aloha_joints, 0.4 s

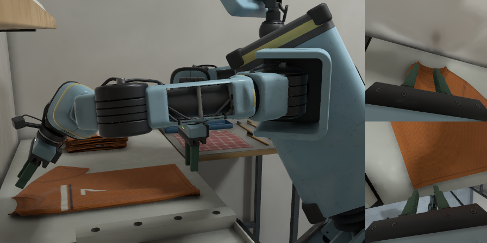R joints 110 -5 -89 107 -98 96 -104, 316 97 882, 2 -2 -100, 58 -82 3, 38. L joints 118 46 -99 87 55 -69 88, 678 348 890, 52 26 -81, 57 -82 11, 38. Torso joints 387. Base. Camera -10 1089 1251, 32 -92 -23, -94 -33 -1
[2.054, 0.802, -1.730, 1.516, 0.958, -1.200, 1.528, 0.34, 1.924, -0.079, -1.548, 1.861, -1.705, 1.669, -1.824, 0.34, 0.387, 0.000, 0.000, 0.000]

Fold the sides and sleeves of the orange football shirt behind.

[2.042, 0.558, -1.707, 1.274, 0.979, -1.271, 1.479, 0.39, 1.924, 0.127, -1.520, 1.926, -1.686, 1.650, -1.965, 0.39, 0.387, 0.000, 0.000, 0.000]
